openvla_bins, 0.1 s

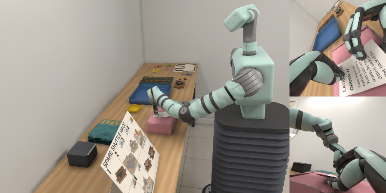R 151 94 1564, -68 64 -35, -68 -74 -3, 25, tips 11 18 103, 17 56 105, 4 56 105. L 75 105 1591, 6 91 41, 7 40 -91, 0, tips 11 -37 103, 16 -41 105, 4 -40 104. Base. Camera 821, -6 -91 -40

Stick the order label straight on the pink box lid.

129 128 129 128 128 128 81 128 130 128 128 128 128 128 128 128 128 128 128 128 128 128 0 128 128 128 128 128 128 128 128 128 128 128 128
